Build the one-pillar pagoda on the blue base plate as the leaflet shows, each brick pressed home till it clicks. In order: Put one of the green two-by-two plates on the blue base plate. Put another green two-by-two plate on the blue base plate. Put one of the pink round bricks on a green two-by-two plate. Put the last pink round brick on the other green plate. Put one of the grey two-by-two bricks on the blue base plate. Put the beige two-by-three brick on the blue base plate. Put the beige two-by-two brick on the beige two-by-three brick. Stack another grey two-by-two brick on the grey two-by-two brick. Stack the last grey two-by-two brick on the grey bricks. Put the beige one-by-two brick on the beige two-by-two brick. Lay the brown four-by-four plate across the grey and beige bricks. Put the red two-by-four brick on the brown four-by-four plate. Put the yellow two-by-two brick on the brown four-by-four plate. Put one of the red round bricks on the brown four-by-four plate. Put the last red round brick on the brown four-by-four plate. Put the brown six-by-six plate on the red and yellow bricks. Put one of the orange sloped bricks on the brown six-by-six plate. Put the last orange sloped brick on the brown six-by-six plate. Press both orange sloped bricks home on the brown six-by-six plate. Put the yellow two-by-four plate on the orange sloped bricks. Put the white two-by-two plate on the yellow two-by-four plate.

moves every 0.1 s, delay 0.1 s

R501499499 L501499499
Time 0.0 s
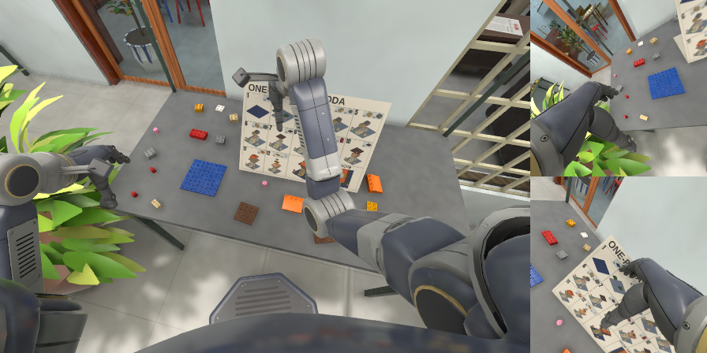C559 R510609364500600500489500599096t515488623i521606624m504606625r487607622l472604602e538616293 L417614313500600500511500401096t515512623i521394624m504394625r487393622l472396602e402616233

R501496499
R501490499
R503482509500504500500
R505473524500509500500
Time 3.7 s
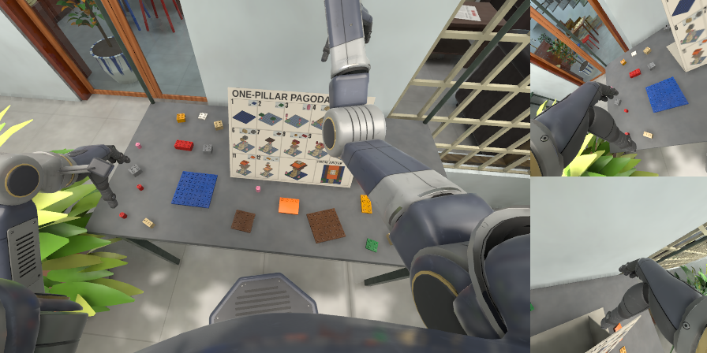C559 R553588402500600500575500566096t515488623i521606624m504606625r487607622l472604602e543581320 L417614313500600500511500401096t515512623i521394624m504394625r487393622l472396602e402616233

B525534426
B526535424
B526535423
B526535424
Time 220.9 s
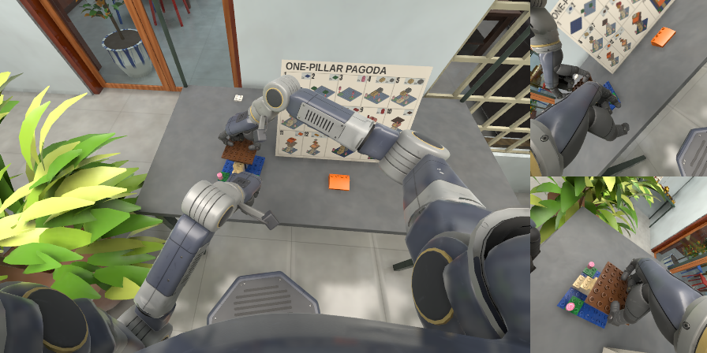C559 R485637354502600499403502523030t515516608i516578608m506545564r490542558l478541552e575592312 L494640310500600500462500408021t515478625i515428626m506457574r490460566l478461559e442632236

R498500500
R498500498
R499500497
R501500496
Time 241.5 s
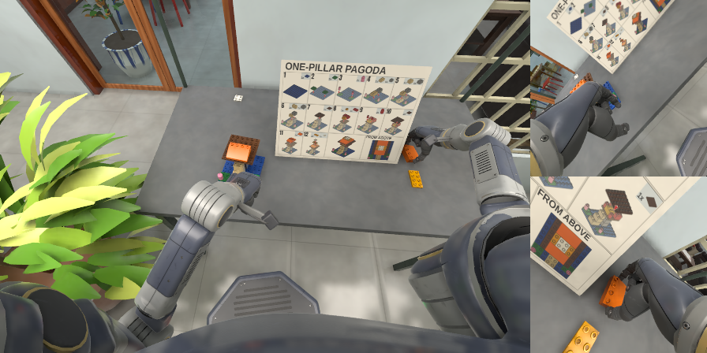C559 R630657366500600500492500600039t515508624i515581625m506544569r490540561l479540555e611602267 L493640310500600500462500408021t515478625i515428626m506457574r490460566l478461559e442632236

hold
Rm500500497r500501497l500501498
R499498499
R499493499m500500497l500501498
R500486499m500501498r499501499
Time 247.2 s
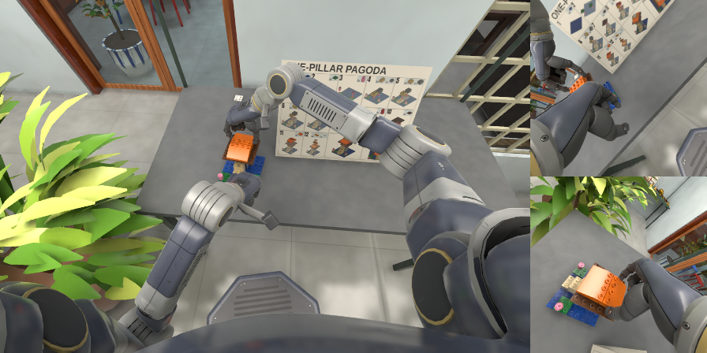C559 R485632359499600500403499524040t515508624i515581625m506545563r490543556l478542551e575590313 L494640310500600500462500408021t515478625i515428626m506457574r490460566l478461559e443632236

R501500498
hold
R501500499
hold
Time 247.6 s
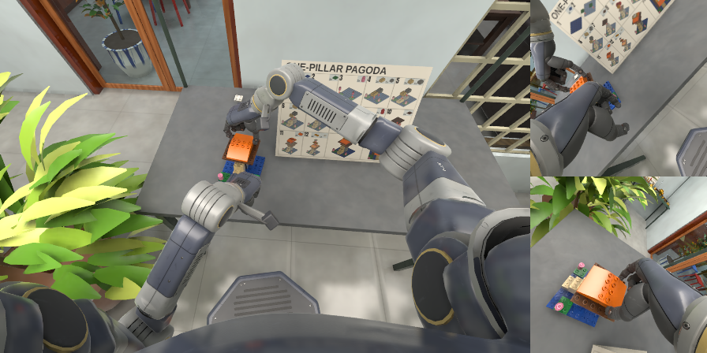C559 R485632359499600500403499524040t515508624i515581625m506545563r490543556l478542551e575590313 L494640310500600500462500408021t515478625i515428626m506457574r490460566l478461559e443632236

R500500500
R499500500
hold
R499500499
R500501498
hold
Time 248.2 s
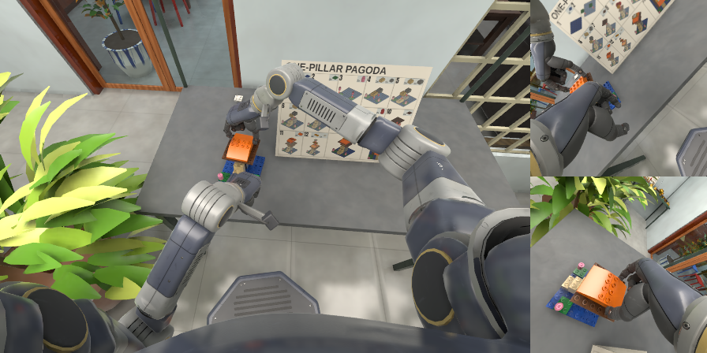C559 R485632359499600500403499524040t515508624i515581625m506545563r490543556l478542551e575590313 L494640310500600500462500408021t515478625i515428626m506457574r490460566l478461559e443632236

R500501499t503523498
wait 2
Rt501512500i501489499
R500500499t499500500i499500500
Rt500499500i500502500
R500498499t500498500i500503500
R500493499t500497500i500503500
R502487499500501500500t500496500i500506500m500499503r500499502l500499501 L500499499
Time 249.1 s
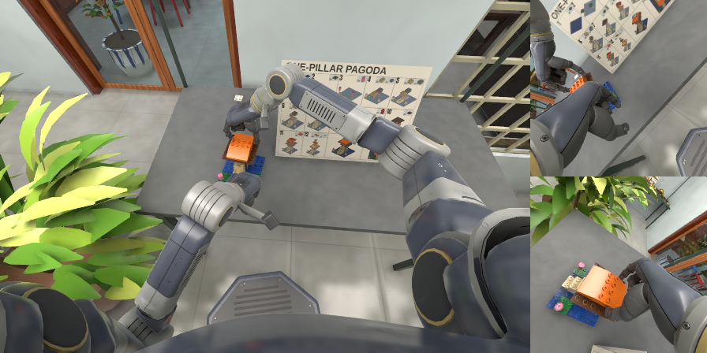C559 R485632359499600500403499524044t515506624i515583625m506545563r490543556l478542551e575590313 L494640310500600500462500408021t515478625i515428626m506457574r490460566l478461559e443632236

R510479498500506500500t500498500m500499506r500500504l500499504 L500494499
R520472496500512500500t500501500r500499504l500499503 L499488501
R531471494500519500500t500501500m500500506r500497504l501499505e531491491 L496479514500499500500
R539474494500524500500t500501500m500500505r500497504e535491487 L493472529500497500500
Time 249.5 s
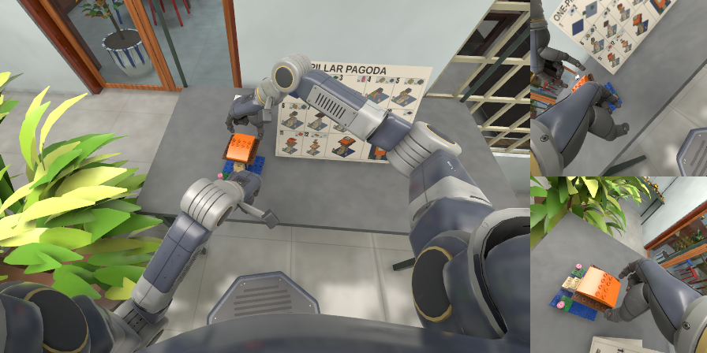C559 R490624359499600500405499533049t515503624i515589625m506544568r490542560l478540554e580588312 L493638311500600500462500408021t515478625i515428626m506457574r490460566l478461559e438632242

R542478494500526500500m500499505l501499504e534494483 L491467547500495500500
R542481493500526500500r500500502l500500502e530497482 L489469559500494500500
R542483493500526500500r500500502l500500502e527497482 L488482564500493500500
R542484493500526500500 L487497562500493500500
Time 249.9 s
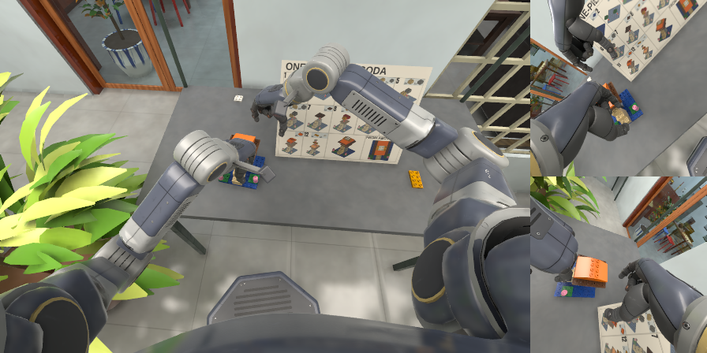C559 R507614356499600501424499565047t515504624i515589625m506543574r490539564l479539558e594585305 L490625330500600500468500405021t515478625i515428626m506457574r490460566l478461560e428621272

R542485493499526500500r500501502 L488506551501495500500
R542487493499526499500 L490508538501496500500
R541489493500526499500 L493506521
R540490493500525500500e515495485
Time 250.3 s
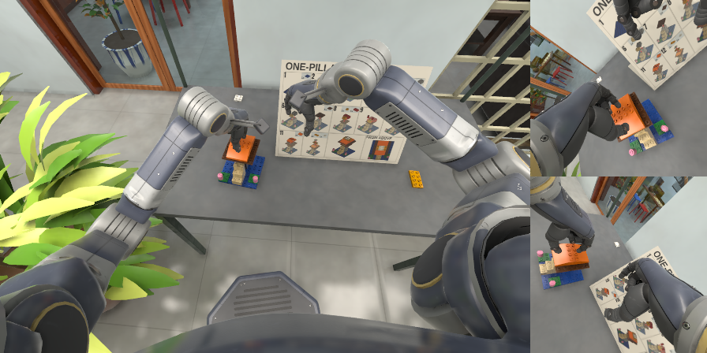C559 R526607354499600501455499589047t515504624i515589625m506543574r490540566l479539560e604585296 L485625352500600499476499403021t515478625i515428626m506457574r490460566l478461560e428613282

R533492494499521500500
R524494495500516499500 L499500498501500500500
R513496497500508499500
hold
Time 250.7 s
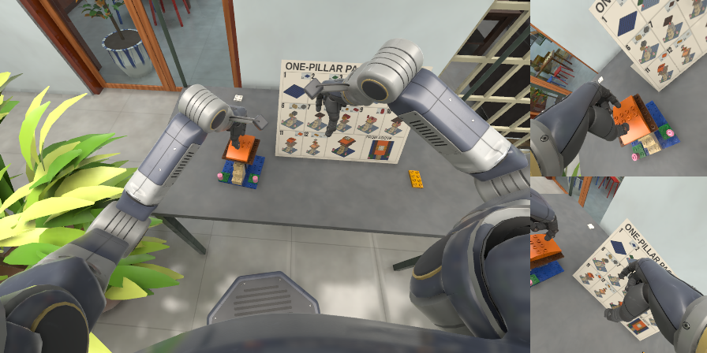C559 R541604351499600501486499599047t515504624i515589625m506543574r490540566l479539560e609583291 L484626354500600500477500403021t515478625i515428626m506457574r490460566l478461560e428613283

hold
R498500499500500500500
hold
R499499499
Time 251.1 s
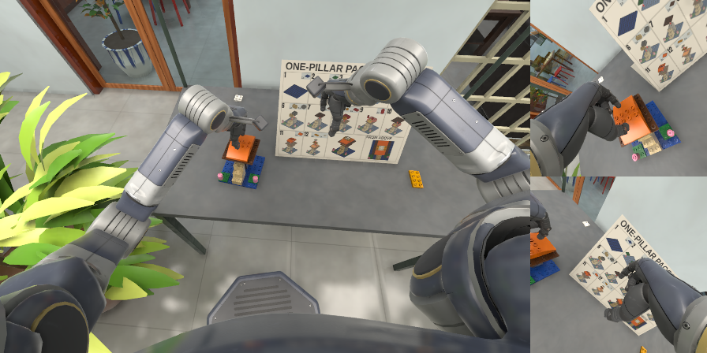C559 R542604351499600501488499599047t515504624i515589625m506543574r490540566l479539560e610583290 L484626354500600500477500403021t515478625i515428626m506457574r490460566l478461560e428613282

hold
L500500499
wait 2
L499504499
L500509498501500500500
L500509498
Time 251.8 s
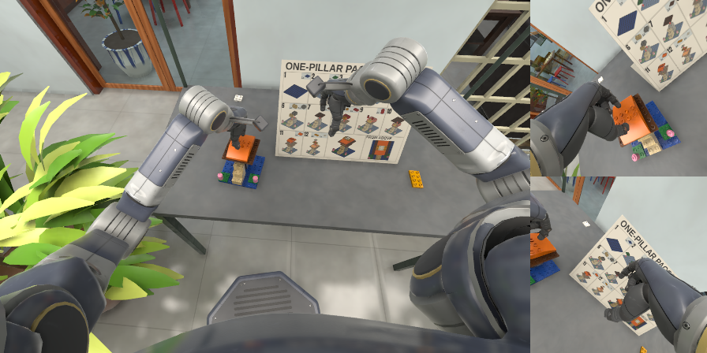C559 R542604351499600501488499599047t515504624i515589625m506543574r490540566l479539560e610583290 L485627354500600500477500403021t515478625i515428626m506457574r490460566l478461560e428614282

L499506499
L498505499
L499506498499500500500
L499507498
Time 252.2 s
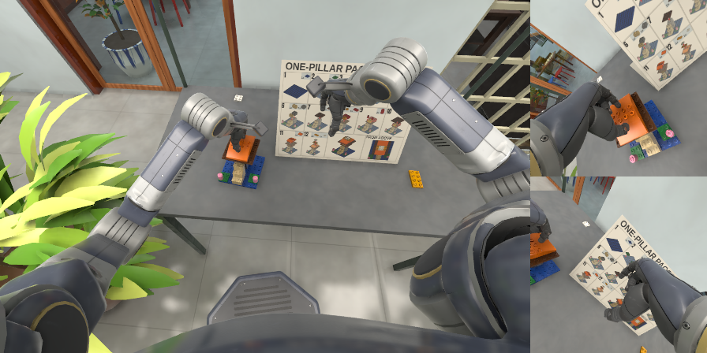C559 R542604351499600501488499599047t515504624i515589625m506543574r490540566l479539560e610583291 L485630354500600501476501403021t515478625i515428626m506457574r490460566l478461560e428615280

hold
hold
L498512498497500501500
L498518498t501500500
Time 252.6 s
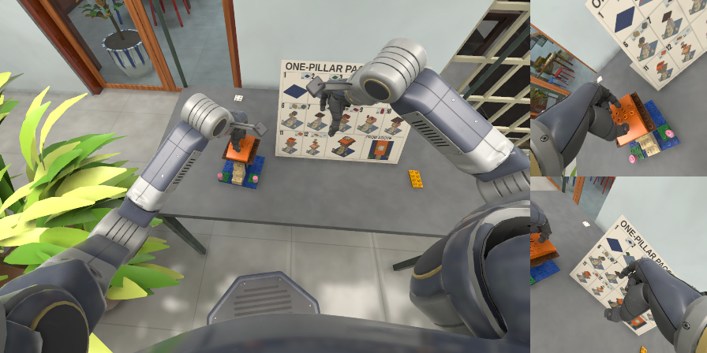C559 R542604352499600501488499599047t515504624i515589625m506543574r490540566l479539560e610583291 L485630355500600501476501403022t515479625i515427626m506457574r490460566l478461560e428615280

L497524497496499501500i500501500
L497529496495499501500
L497530497494500502500
L497529497493500502500
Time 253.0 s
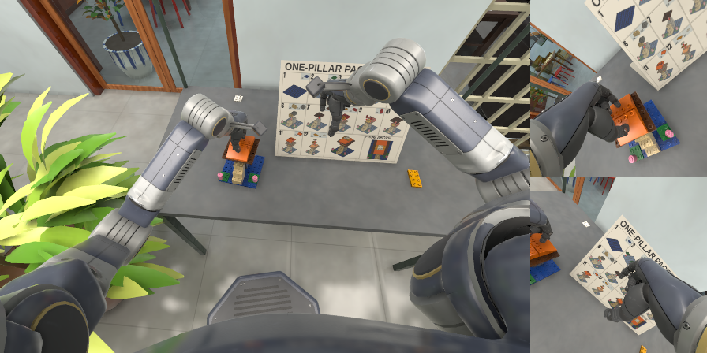C559 R542604352499600501488499599047t515504624i515589625m506543574r490540566l479539560e609584292 L484631356500600500476501403027t514482624i515424625m506457574r490460566l478461560e428616282

Li500505500
L497526496t502493500i501508500
L497525495497499501500t502490499i501511499
L497524495499499501500t502488499i502514499
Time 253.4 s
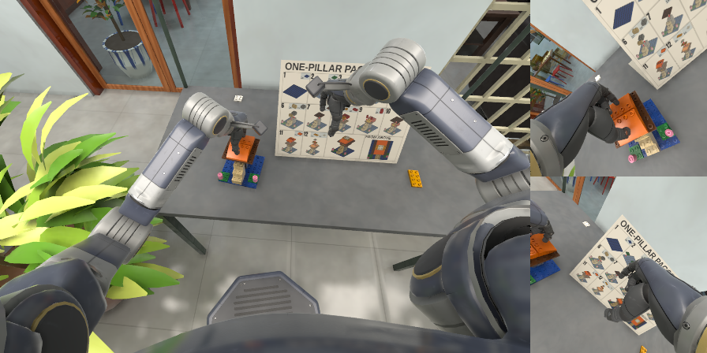C559 R542604352499600501488499599047t515504624i515589625m506543574r490540566l479539560e609584292 L484631356500600500477500403034t514486625i514419626m506457574r490460566l478461560e428616281

Lt502486499i502516499
L497523496t503485499i502518498
L498517497498500500500t503484499i502520498
L499511498t504482499i503522498
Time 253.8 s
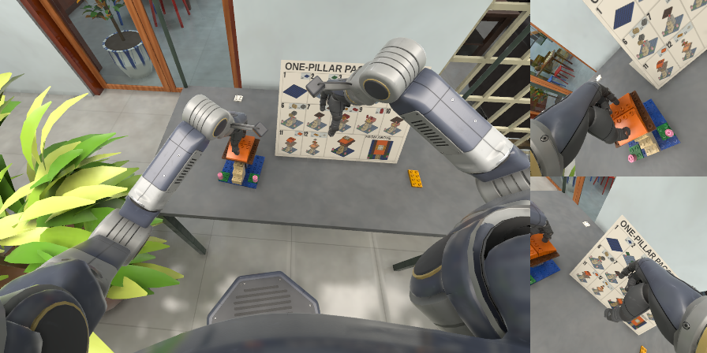C559 R542604352499600501488499599047t515504624i515589625m506543574r490540566l479539560e609583292 L484631355500600500477500403034t514486624i514418626m506457574r490460566l478461560e428616281

L499504498499500500500t503481499i503523497
L499498497501500500500t503480498i503523496
L500495497t503481497i503521496
L501493498t502486497
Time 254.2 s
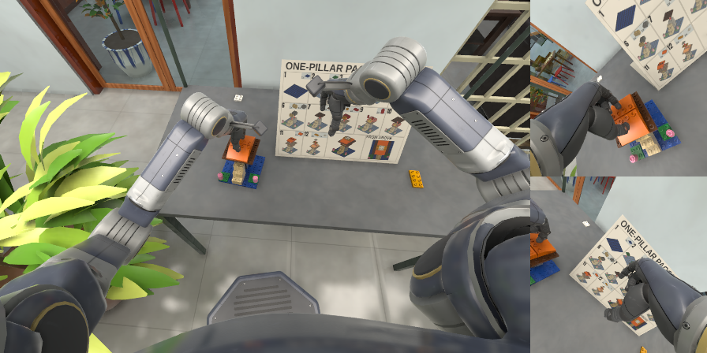C559 R542604352499600501488499599047t515504624i515589625m506543574r490540566l479539560e610583291 L484629354500600501477501403014t516475624i516435624m506457574r490460566l478461560e429615280

L501493498t501493498i501503499e497495504
L500494499501501500500t500499500i500498501
L499496499t498510502i498488503
Lt498513502i498487503
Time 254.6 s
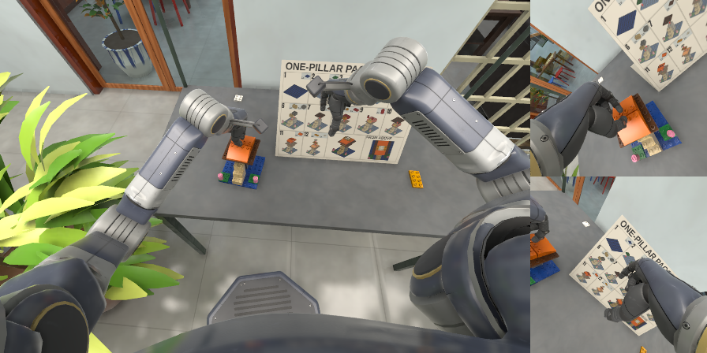C559 R542604351499600501488499599047t515504624i515589625m506543574r490540566l479539560e610583290 L485627354500600501476501403003t517466623i517440623m506457574r490460566l478461560e428614281

hold
Li499495500
Lt499502500
hold
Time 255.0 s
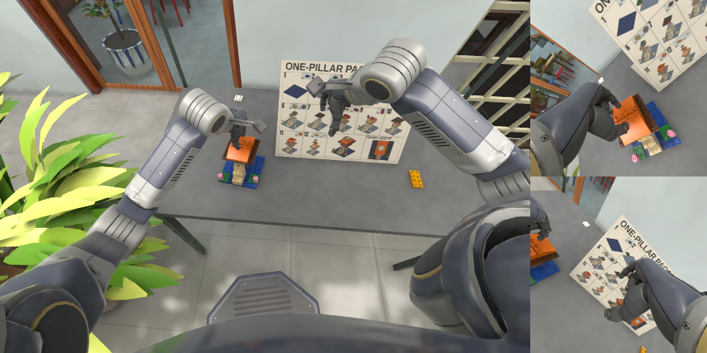C559 R542604351499600501488499599047t515504624i515589625m506543574r490540566l479539560e610583290 L485627354500600501476501403020t515478624i515428625m506457574r490460566l478461560e428614281

Lt500494500i500505500
Lt500495500i500504500
Lt500495500i500504500
Lt500501500i500501500
Lt500491498i501510498m500500499r500500499l501500499
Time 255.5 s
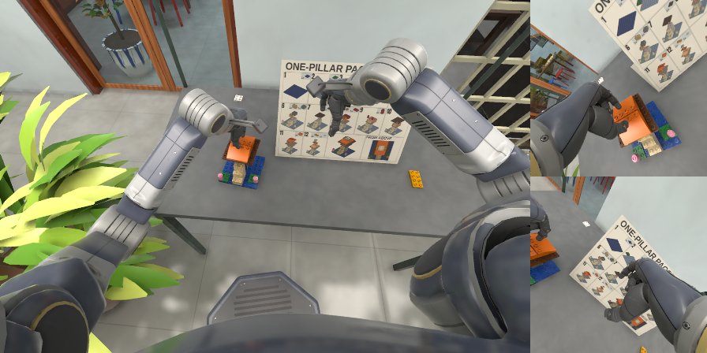C559 R542604351499600501488499599047t515504624i515589625m506543574r490540566l479539560e610583290 L485627354500600501476501403014t515473624i515431625m506457574r490460566l478461560e428614281

Lt500498500i500503500m500499500r500500501l501500500
Lt501491498i501509498m500500499r500500499l500500499
Lt502481494i503518494m500500497r500500497l500499498
Lt500498500i500503500m499500500r500499500l500499500
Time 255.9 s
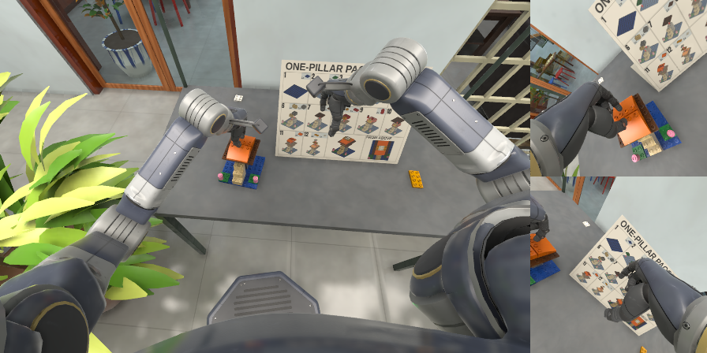C559 R542604351499600501488499599047t515504624i515589625m506543574r490540566l479539560e610583290 L485627354500600501476501403006t515468623i516437625m506456574r490460566l479461559e428614281

Lt499509503i498491503m500500502r500500501l500500501
Lm500500502r500500502
Lm500500501
hold
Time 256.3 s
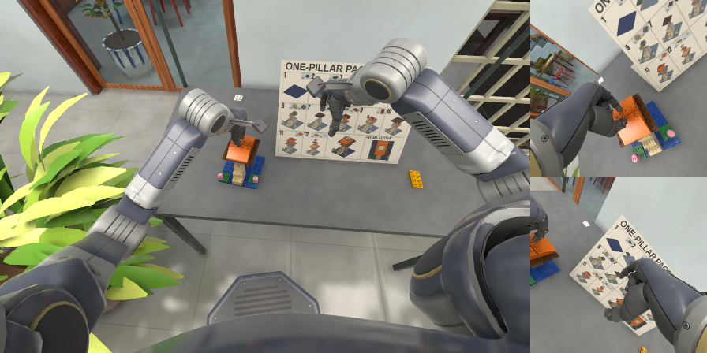C559 R542604351499600501488499599047t515504624i515589625m506543574r490540566l479539560e610583290 L485627354500600501476501403008t515470624i515437625m506457574r490460566l478461559e428614281

Lt500501500
hold
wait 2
L499502498501500499500
L499505497
